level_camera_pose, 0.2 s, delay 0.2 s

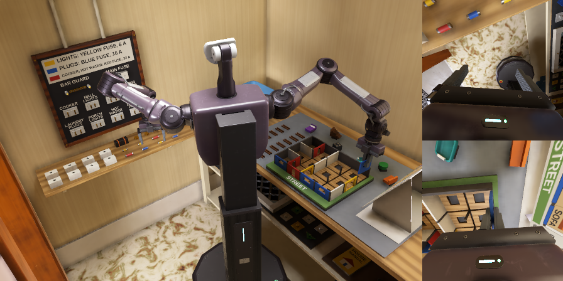R 632 1059 1296, -8 99 -6, 55 0 -83, 5. L -395 1038 1582, 0 100 0, 99 0 15, 110. Base. Camera 1189, -4 56 83, 100 8 0
R658765574492599494555500417005 L401759646500600500599500515110 B500500500

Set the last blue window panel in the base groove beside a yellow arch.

R658771574498600498555500417000
